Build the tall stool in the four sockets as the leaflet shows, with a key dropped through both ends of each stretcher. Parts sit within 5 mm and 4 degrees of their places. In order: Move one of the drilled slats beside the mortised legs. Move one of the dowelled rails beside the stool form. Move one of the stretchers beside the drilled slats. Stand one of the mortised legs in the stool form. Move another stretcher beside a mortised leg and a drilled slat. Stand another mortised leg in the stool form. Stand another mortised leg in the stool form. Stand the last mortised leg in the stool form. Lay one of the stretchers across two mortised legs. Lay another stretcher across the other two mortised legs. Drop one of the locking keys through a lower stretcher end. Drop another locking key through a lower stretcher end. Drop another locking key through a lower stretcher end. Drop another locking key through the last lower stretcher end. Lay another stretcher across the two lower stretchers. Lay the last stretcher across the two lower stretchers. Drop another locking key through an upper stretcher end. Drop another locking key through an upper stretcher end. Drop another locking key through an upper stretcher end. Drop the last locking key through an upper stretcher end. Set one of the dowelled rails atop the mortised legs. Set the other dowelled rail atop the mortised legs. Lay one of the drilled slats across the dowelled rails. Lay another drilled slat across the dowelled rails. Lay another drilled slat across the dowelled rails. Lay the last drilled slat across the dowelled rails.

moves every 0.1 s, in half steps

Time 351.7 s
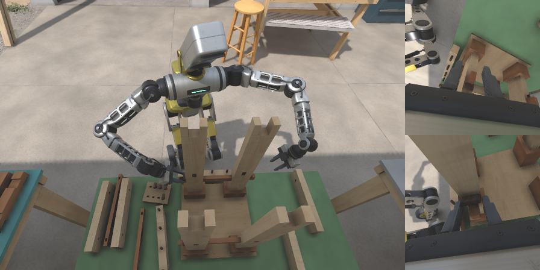C555 R483738348575566503504500400039e386696391 L601732363458591497526508404039e618660433

R494496500
R486488500
R477478500
R467470498
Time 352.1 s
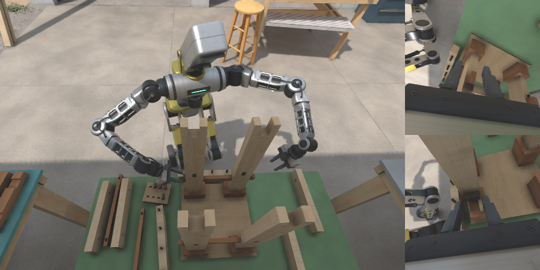C555 R479735348575566503504500400039e384693392 L601732363458591496526508404039e618659433

R470474498
R486486500
hold
hold
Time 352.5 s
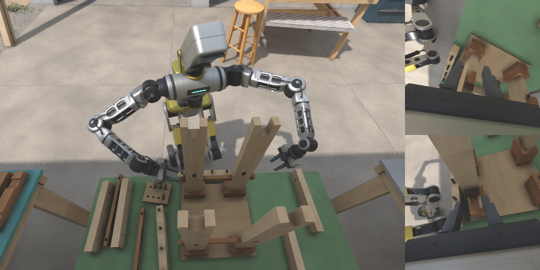C555 R476732347575566503504500400039e382690394 L601732363458591496526508404039e618659433

R490494490499506501500 L508498514499506496500
R479486479499510501500 L519498531494512491500
R468476467499514501500 L529496547492518486500
R464472460497518503500 L535496558490524482500
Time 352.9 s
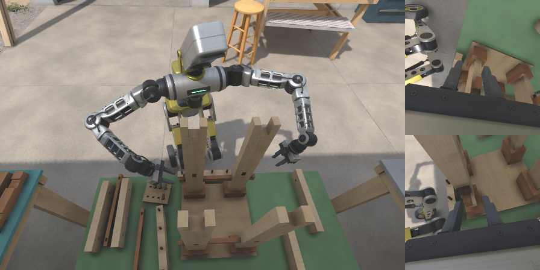C555 R471728342574567496496499400039e380686394 L605731370465594496516502401039e620659440

R468474464499518501500 L536494563490526482500
R475480474499514501500 L539494563490526482500
R486490486 L539494563490524482500
R496496496 L538494561490524482500
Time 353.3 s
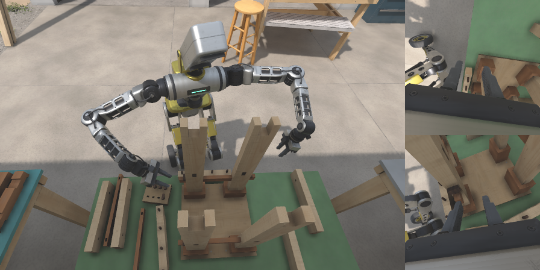C555 R467725337573568490488498401039e378681396 L613730384477597494497493400039e623659455

L538494561490526482500
L536494560490526482500
L529494550493520484500
L522496537494514489500
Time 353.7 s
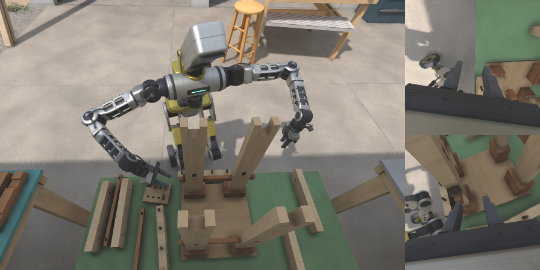C555 R467725337573568490488498401039e378681396 L620728395488599491481489403039e623662471

L513498519497508494500
hold
L500500500
hold
hold
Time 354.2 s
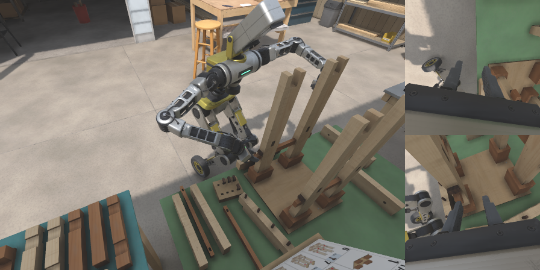C545 R563692406571568520529498404039e458648423 L680695523495599487518488402039e650630594

B495500496
B487500487
B478500477
R497500499 B469501469
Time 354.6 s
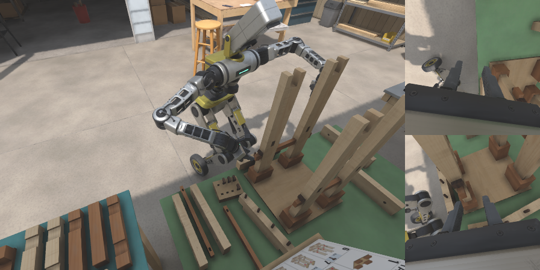C545 R556692409571568518526498403039e451648430 L677695522494599487515488402039e649630594

L499500498 B461502461
R498498501 B453502453
B447502446
B441503441
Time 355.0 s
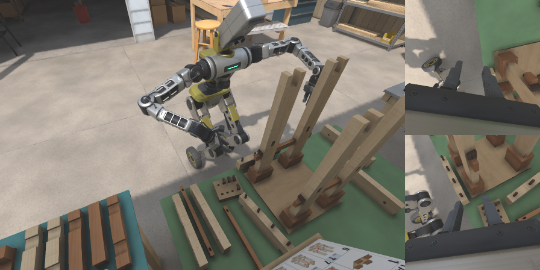C545 R528692423573568508512498401039e427648458 L663695518492599488501488401039e646630593

L500500500 B436504436
B433504432
R498500501 B431505430
L499500498 B430505429
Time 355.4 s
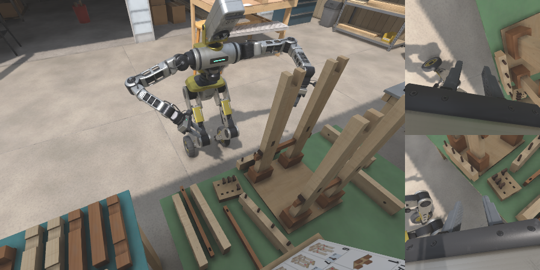C545 R491692450573568493492498400039e399648505 L642695516490599490481488403039e641630593

B430505429
B432504430
B435504433
B438504437
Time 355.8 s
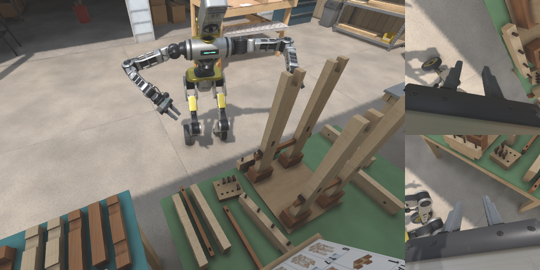C545 R459692486570568478472498404039e381647558 L621695519488599492461488409039e635630594

B443503443
L503500501 B449502449
B456502455
R502500499 B464502462
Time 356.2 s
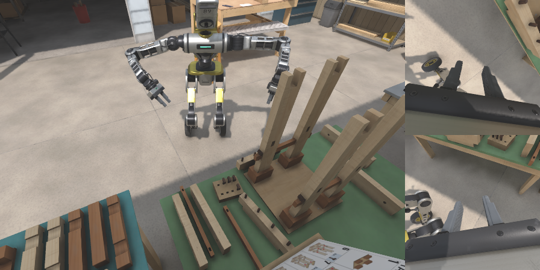C545 R440691517566568467457498410039e375647601 L606695524487599494447488416039e632630596

B472501471
B481500480
R501502497 L500500500 B490500490
L503500501 B499500496
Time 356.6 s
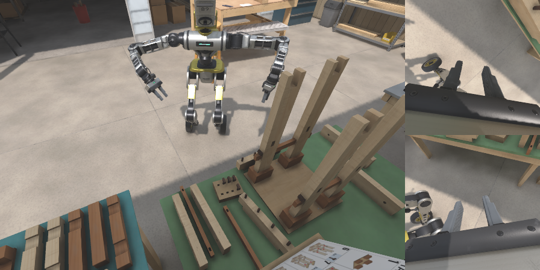C545 R435691531563568463451498413039e375648618 L600695527487599495442488419039e631630597

B507500494
R500500500 B516499486
B524499478
L497502497 B532499472
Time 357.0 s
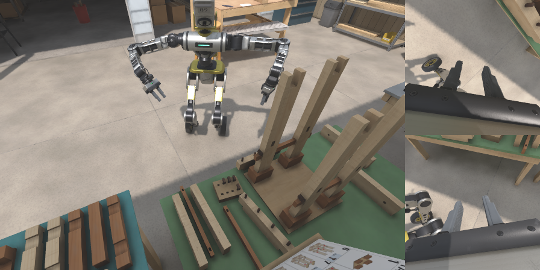C545 R430691527562568460448498415039e373648617 L596695517486599495439488422039e629630587

B539499466
B546499459
B552498453
R498502501 B557497449
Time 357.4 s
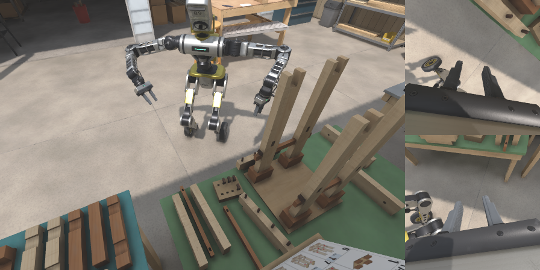C545 R416691517557568453438498421039e370648613 L579695488486599497430488429039e620630553

B562497445
B566496442
B569496439
B570496438
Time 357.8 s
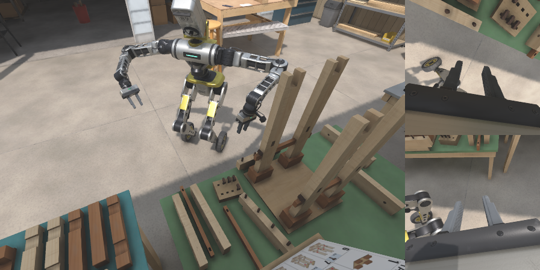C545 R393692507548568444426498433039e364648609 L548695449486599499419488443039e600630506

B571496437
B571496437
B570496437
B568496439
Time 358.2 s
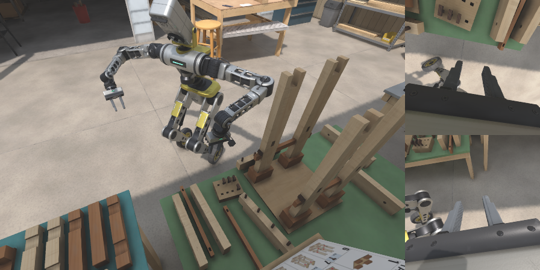C545 R366692499536568436414498449039e357648606 L508695414486599502410488459039e569630460

B565496442
B561497446
B556497450
B551498455
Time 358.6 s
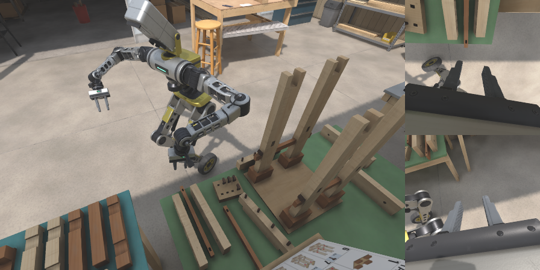C545 R344692498527568432408498462039e351648604 L472695392486599504405488473039e536630425

B545498461
B538499467
B530499473
R502498499 B522500480
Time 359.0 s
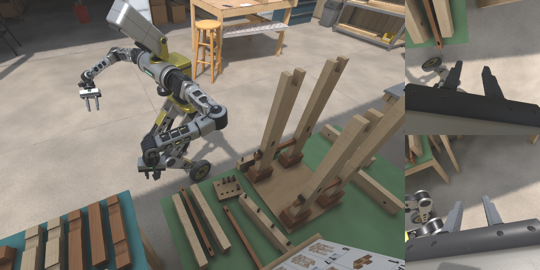C545 R327692498519568429404498472039e346648603 L442695379487599506402488484039e512630406

B514500487
R501500497 L503500501
B501500505
B500500519
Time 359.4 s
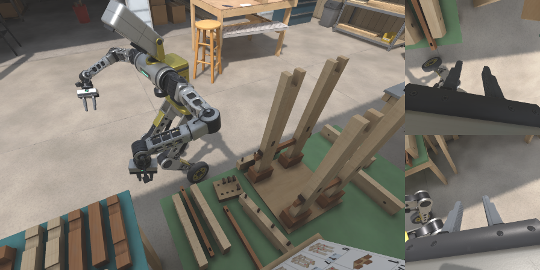C545 R323692498517568429403498475039e345648602 L435695376487599506402488486039e507630403

B500500533
L502500499 B500500545
R502498499 B501500556
L502500499 B501500565
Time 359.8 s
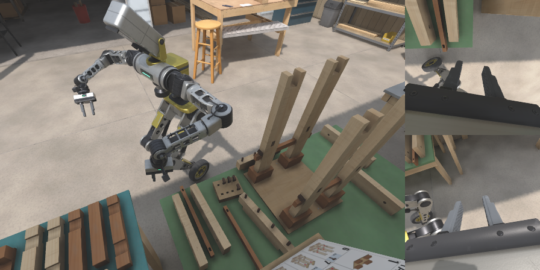C545 R327692483526568431407498463039e335648589 L453695376486599504404488474039e521630412

R499500498 L502500499 B500500571
B500500574
B500500574
B500500572
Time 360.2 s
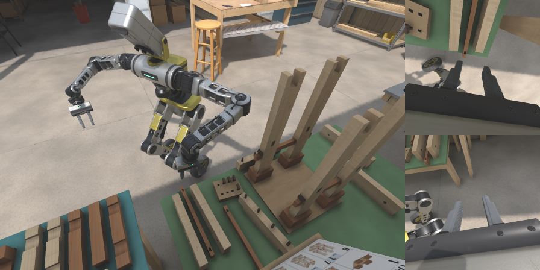C545 R337692458540568439417498444039e322648563 L484695382486599501412488454039e543630432

B500500567
B500500559
R500500500 B500500548
B500500535
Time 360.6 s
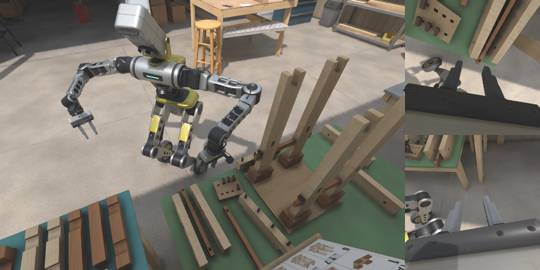C545 R349692440550568447429498430039e316648541 L508695392486599498422488439039e556630451

L497500499 B500500522
R498500501
R497500503 L497500499
hold
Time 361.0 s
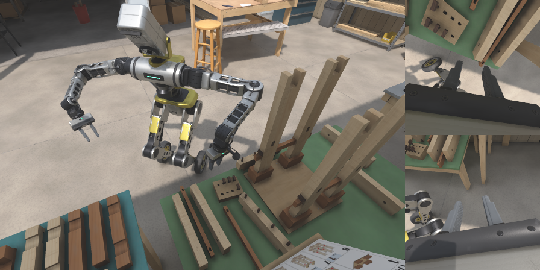C545 R352692437552568449432498427039e315648536 L512695394486599498424488436039e559630455

R500500500
hold
hold
L502504499
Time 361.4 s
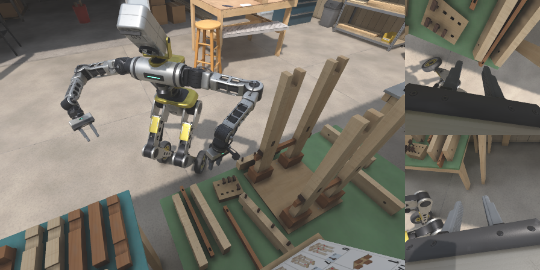C545 R352692437552568449432498427039e315648536 L512695394486599498424488436039e558630455

L505522496496502495500
L511542489489502489500
L514562482483504483500
L518574474480506482500
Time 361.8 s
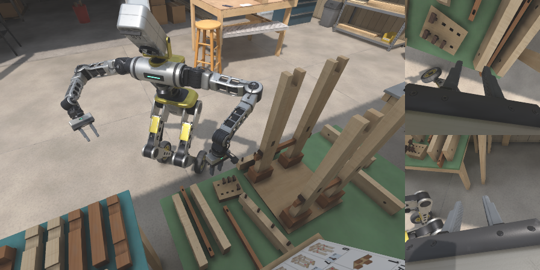C545 R352691437552568449432498427039e315648536 L515705391495599490422489439039e558630454

L517576466476508481500
L517574459474508482500
L517574453475510484500
Re500500500 L519574448473510485500e477522466
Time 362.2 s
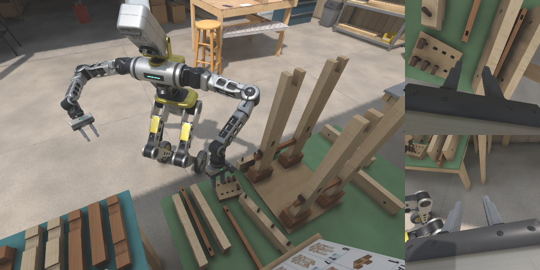C545 R352691437552568449432498427039e315648536 L518722382506596472416490446039e554632447

L522574451473510485500
L524572455473510485500
L528568460474508482500
L529566468475504479500
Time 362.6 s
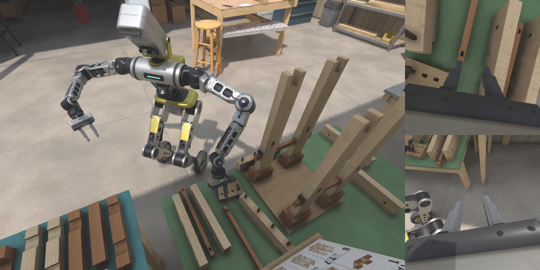C545 R352692437552568449432498427039e315648536 L524737373516587454412491454039e548638440

L530564478477502479500
L531562486478502476500
L527552492481502479500
L519536495485500484500
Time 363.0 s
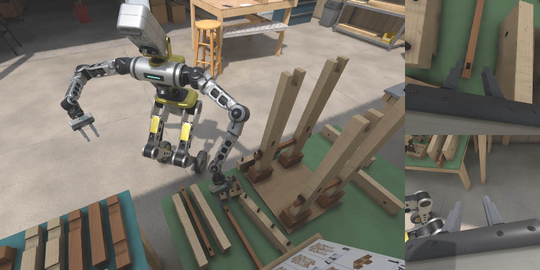C545 R352692437552568449432498427039e315648536 L529750370527577442410499456039e542648436

L512518498490500491500
hold
L500500500
hold
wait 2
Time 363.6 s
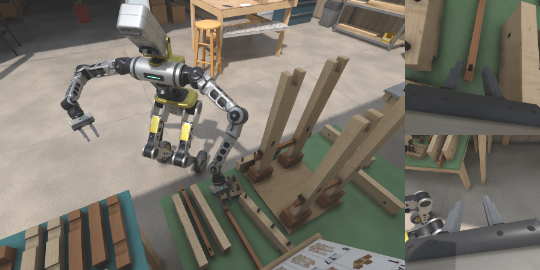C545 R352692437552568449432498427039e315648536 L530751370529574440410500456039e540651435

L507512491
L514526480
L515536473
L515538471e464528484
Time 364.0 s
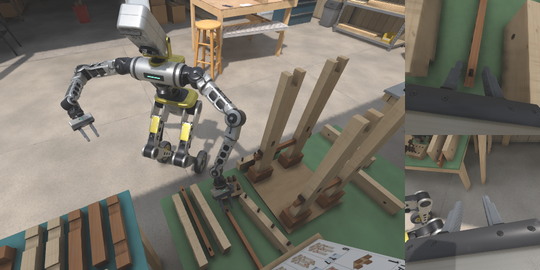C545 R352692437552568449432498427039e315648536 L532755367529574440410500456039e537655434

L517538470
L515536471
L513528478
L509520484
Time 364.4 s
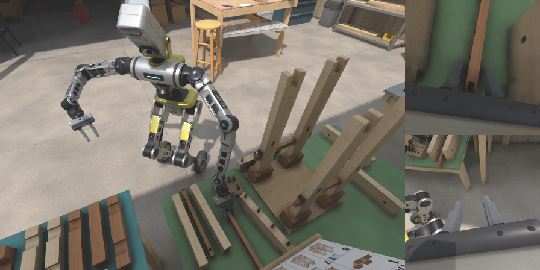C545 R352692437552568449432498427039e315648536 L536763360529574440410500456039e529662431

L507514489
L503510490
hold
hold
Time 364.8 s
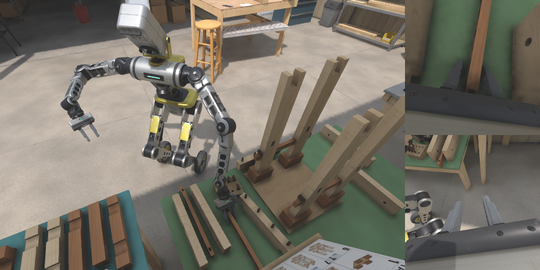C545 R352692437552568449432498427039e315648536 L537766359529574440410500456039e526665431

hold
hold
L500500500
L500500500500500500461
hold
